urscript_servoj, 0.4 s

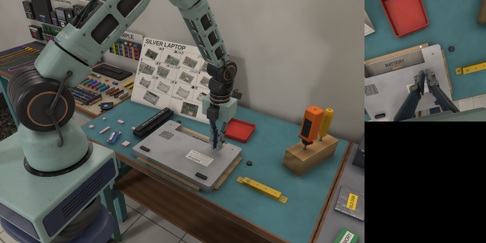R joints 26 47 0 104 0 29 -18, 470 -208 69, 0 0 -100, -12 -99 0, 7. Torso joints 444. Base. Camera -277 -503 709, 72 41 -56, 49 -87 -2
servoj([0.4451, 0.8258, 0.0053, 1.8103, -0.0079, 0.5062, -0.3187])
rq_move(242)
set_torso([0.444])
set_base([0.000, 0.000, 0.0000])

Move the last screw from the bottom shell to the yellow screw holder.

servoj([0.6507, 0.8601, 0.0187, 1.7279, -0.0345, 0.5527, -0.4930])
rq_move(255)
set_base([0.000, 0.000, -0.0002])
